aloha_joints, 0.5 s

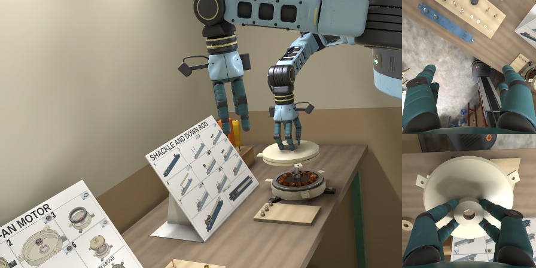R joints 72 75 -94 131 72 -76 0, 346 -255 185, 1 2 -100, 52 85 2, 33, tips 20 -25 130, 19 25 131, -19 23 130, -19 -23 130. L joints 112 44 -97 75 -77 102 -59, 543 278 435, 0 0 -100, 0 -100 0, 112, tips 19 66 131, 19 -66 131, -19 -66 131, -19 66 131. Torso joints 826. Base. Camera 598 1224 677, 1 -96 -27, -99 3 -16
[1.948, 0.776, -1.699, 1.310, -1.345, 1.772, -1.030, 1.00, 0.019, 0.066, 0.131, 0.019, -0.066, 0.131, -0.019, -0.066, 0.131, -0.019, 0.066, 0.131, 1.261, 1.312, -1.642, 2.290, 1.260, -1.329, -0.003, 0.30, 0.020, -0.025, 0.130, 0.019, 0.025, 0.131, -0.019, 0.023, 0.130, -0.019, -0.023, 0.130, 0.826, 0.000, 0.000, 0.000]

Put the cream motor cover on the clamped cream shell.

[1.947, 0.775, -1.699, 1.308, -1.346, 1.771, -1.031, 1.00, 0.019, 0.066, 0.131, 0.019, -0.066, 0.131, -0.019, -0.066, 0.131, -0.019, 0.066, 0.131, 1.230, 1.477, -1.649, 2.322, 1.258, -1.284, -0.130, 0.16, 0.019, 0.002, 0.119, 0.021, -0.016, 0.108, -0.017, -0.016, 0.108, -0.017, 0.015, 0.109, 0.826, 0.000, 0.000, 0.000]
